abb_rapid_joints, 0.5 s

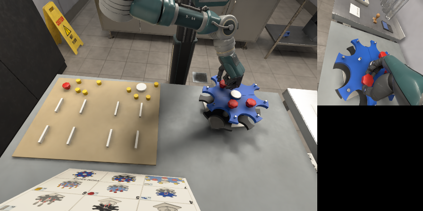R joints 90 39 -111 128 48 -55 61, 409 6 156, -7 -6 -100, 74 67 -9, 27, tips 17 25 124, 25 66 125, 6 67 125, -10 43 56, -22 42 51. Torso joints 822. Base. Camera 808 -357 611, -58 13 -81, 17 98 4
MoveAbsJ [89.6,39.4,-110.6,127.8,47.9,-55.2,61.0], vmax, fine, tool0;
g_MoveTo 26.5;
Set_thumb [16.7,25.1,124.1];
Set_index [24.6,66.4,125.4];
Set_middle [6.3,66.8,125.2];
Set_ring [-9.9,42.6,56.0];
Set_little [-22.1,41.5,50.8];
Set_torso [822.2];
Set_base [0.0,0.0,0.0];

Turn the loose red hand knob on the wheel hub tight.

MoveAbsJ [80.1,24.3,-101.1,125.2,47.5,-101.7,124.1], vmax, fine, tool0;
g_MoveTo 11.7;
Set_thumb [17.3,48.2,117.2];
Set_index [22.1,53.7,121.6];
Set_middle [6.0,55.6,121.1];
Set_ring [-10.0,42.8,55.8];
Set_little [-21.4,41.7,51.4];
Set_base [-0.1,-0.1,0.0];
